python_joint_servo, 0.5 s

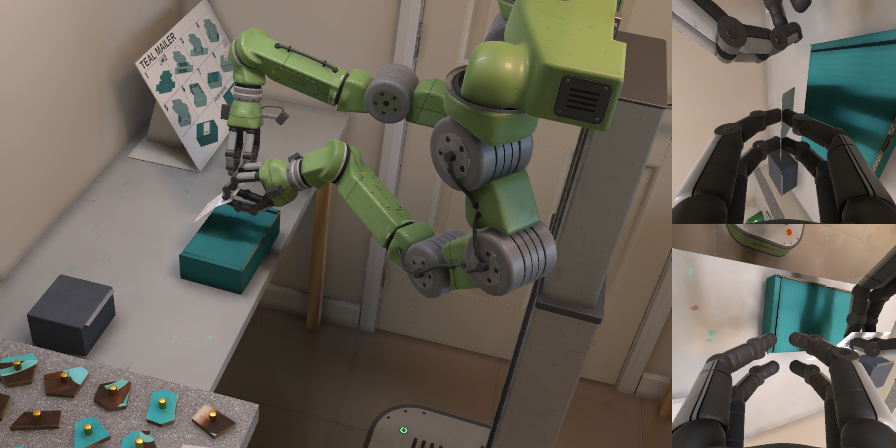R joints 0 17 62 23 70 -132 -48, 592 -111 145, -7 36 -93, -17 91 37, 12, tips 19 -15 146, 18 13 146, -18 14 146, -18 -14 145. L joints -37 -37 74 64 -22 -66 65, 562 -3 157, 85 1 -53, -53 -1 -85, 0, tips 18 3 145, 18 -8 145, -18 -9 145, -18 3 144. Torso joints 729. Base. Camera 17 1251 1135, 20 -77 -61, -95 -31 7
right.servo_j([0.008, 0.290, 1.079, 0.402, 1.222, -2.299, -0.835])
right.gripper.move(0.012)
right.move_thumb(0.019, -0.015, 0.146)
right.move_index(0.018, 0.013, 0.146)
right.move_middle(-0.018, 0.014, 0.146)
right.move_ring(-0.018, -0.014, 0.145)
left.servo_j([-0.654, -0.641, 1.285, 1.117, -0.377, -1.151, 1.138])
left.gripper.move(0.000)
left.move_thumb(0.018, 0.003, 0.145)
left.move_index(0.018, -0.008, 0.145)
left.move_middle(-0.018, -0.009, 0.145)
left.move_ring(-0.018, 0.003, 0.144)
torso.move(0.729)
base.move(0.000, 0.000, 0.000)

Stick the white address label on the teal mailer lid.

right.servo_j([0.008, 0.314, 1.057, 0.394, 1.220, -2.291, -0.843])
right.gripper.move(0.016)
right.move_thumb(0.019, -0.016, 0.147)
right.move_index(0.018, 0.016, 0.147)
right.move_middle(-0.018, 0.016, 0.146)
right.move_ring(-0.018, -0.016, 0.146)
left.servo_j([-0.744, -0.690, 1.270, 1.168, -0.452, -1.192, 1.253])
left.move_thumb(0.018, -0.003, 0.142)
left.move_index(0.018, 0.005, 0.138)
left.move_middle(-0.018, 0.005, 0.139)
left.move_ring(-0.018, -0.007, 0.139)
